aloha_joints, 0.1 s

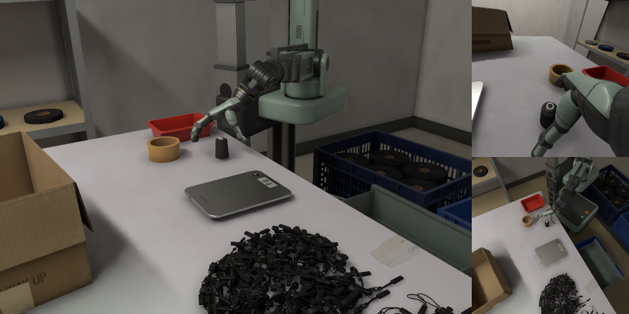R joints 72 96 61 61 -34 -66 92, 165 -642 812, 23 -39 -89, -86 -51 0, 96, tips 15 -29 113, 21 124 112, 4 125 113, -12 123 111. Torso joints 419. Camera 1013 -1542 1269, -61 70 -38, 76 65 -3
[1.261, 1.680, 0.061, 0.061, -0.592, -1.152, 1.607, 1.00, 0.015, -0.029, 0.113, 0.021, 0.124, 0.112, 0.004, 0.125, 0.113, -0.012, 0.123, 0.111, 0.419]

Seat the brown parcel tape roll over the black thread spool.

[1.323, 1.752, 0.065, 0.065, -0.523, -1.170, 1.471, 1.00, 0.015, -0.023, 0.116, 0.021, 0.120, 0.116, 0.004, 0.120, 0.117, -0.012, 0.119, 0.115, 0.419]
